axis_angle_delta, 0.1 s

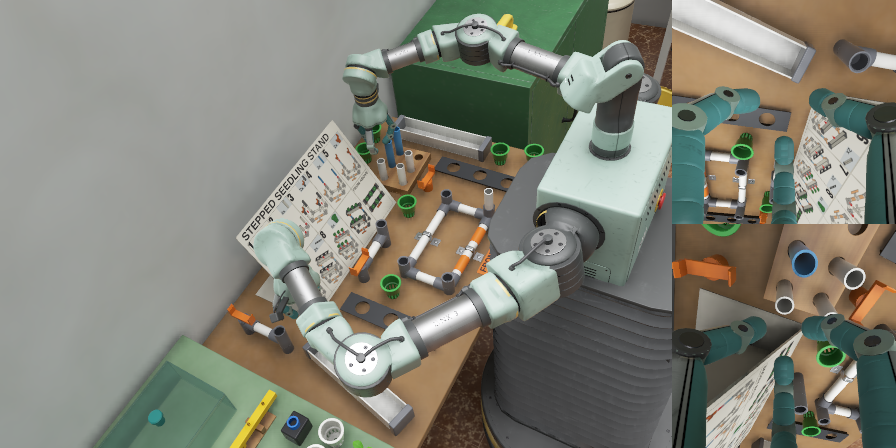R 637 -133 162, 0 0 -100, -99 15 0, 34, tips 0 -25 147, 21 12 147, -22 12 146. L 493 401 201, 0 0 -100, 77 64 0, 46, tips 0 31 147, 26 -15 147, -27 -15 147. Base. Camera -142 870 1329, 47 -46 -75, -83 -52 -20

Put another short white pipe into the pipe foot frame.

right position: 0.0 -0.1 -1.9; thumb: 0.0 0.0 0.0; index: 0.0 0.0 0.0; middle: 0.0 -0.1 0.0
left position: 0.0 0.0 0.0; gripper: 4.6; index: 0.1 0.0 0.0; middle: -0.1 0.0 0.0
base: 0.0 0.0 0.0
